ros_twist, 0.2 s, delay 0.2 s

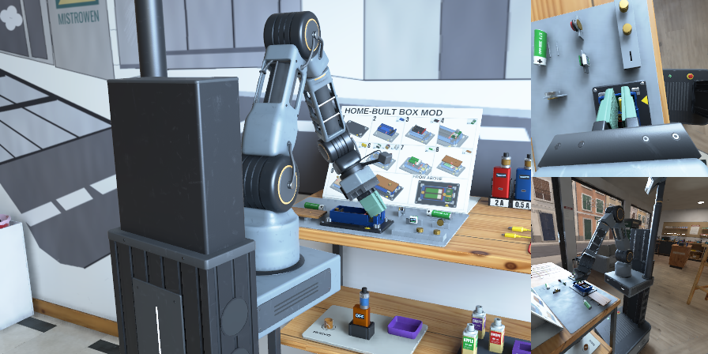R 424 -50 900, 10 -57 -82, -98 -18 0, 10. Base. Camera -756 -711 1281, 74 64 -21, 65 -76 -3

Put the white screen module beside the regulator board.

twist: {linear: {x: 0.002, y: -0.011, z: 0.114}, angular: {x: 0.13, y: 0.01, z: -0.31}}
gripper: {position: 0.027}
cmd_vel: {linear: {x: 0.000, y: 0.000}, angular: {z: 0.00}}
